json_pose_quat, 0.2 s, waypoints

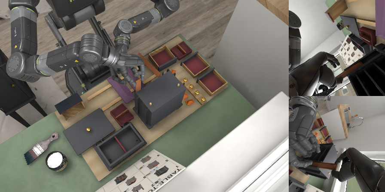R 592 -67 1064, 57 0 -82, -1 100 0, 10, tips 15 28 125, 16 63 126, 6 44 67, -10 41 60, -21 40 54. L 530 -69 993, 100 -1 -3, 1 100 4, 36, tips 15 -22 124, 24 -72 125, 7 -72 125, -9 -40 66, -21 -39 59. Base. Camera 967 -325 1887, -34 26 -90, 59 81 1
{"right": {"position": [0.592, -0.067, 1.064], "rotation": [0.301, -0.005, 0.954, -0.001], "gripper": 0.010, "thumb": [0.015, 0.028, 0.125], "index": [0.016, 0.063, 0.126], "middle": [0.006, 0.044, 0.067], "ring": [-0.010, 0.041, 0.060], "little": [-0.021, 0.040, 0.054]}, "left": {"position": [0.530, -0.069, 0.993], "rotation": [0.695, 0.016, 0.719, 0.011], "gripper": 0.036, "thumb": [0.015, -0.022, 0.124], "index": [0.024, -0.072, 0.125], "middle": [0.007, -0.072, 0.125], "ring": [-0.009, -0.040, 0.066], "little": [-0.021, -0.039, 0.059]}, "base": [0.000, 0.000, 0.000]}

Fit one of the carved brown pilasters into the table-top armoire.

{"right": {"position": [0.592, -0.068, 1.031], "gripper": 0.000, "thumb": [0.015, 0.034, 0.123], "index": [0.016, 0.056, 0.124], "little": [-0.021, 0.040, 0.055]}, "left": {"position": [0.528, -0.069, 0.992], "rotation": [0.695, 0.016, 0.718, 0.012], "gripper": 0.035, "thumb": [0.015, -0.021, 0.124], "middle": [0.006, -0.072, 0.125], "ring": [-0.009, -0.040, 0.065]}}
